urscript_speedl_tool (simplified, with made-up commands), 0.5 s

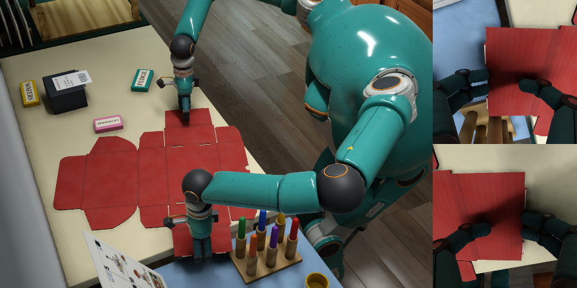R -92 1033 1283, 2 100 -9, -11 9 99, 39, tips 0 -27 129, 12 29 132, -12 29 132. L -32 1031 766, 1 100 8, -12 -7 99, 38, tips 0 27 129, 12 -28 131, -12 -28 132. Base. Camera 1039, 0 67 74, 100 -1 0

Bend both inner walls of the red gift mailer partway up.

right: speedl(in_tool([0.048, 0.041, -0.006, -0.01, -0.01, -0.13]), a=5)
right: rq_move(208)
right: set_thumb([0.000, 0.000, 0.000])
right: set_index([0.000, -0.007, -0.002])
right: set_middle([0.000, -0.007, -0.003])
left: speedl(in_tool([-0.017, 0.045, 0.002, -0.01, 0.02, -0.13]), a=5)
left: rq_move(208)
left: set_thumb([0.000, 0.000, 0.000])
left: set_index([0.000, 0.005, -0.001])
left: set_middle([0.000, 0.003, -0.002])
set_base([0.000, 0.000, 0.000])
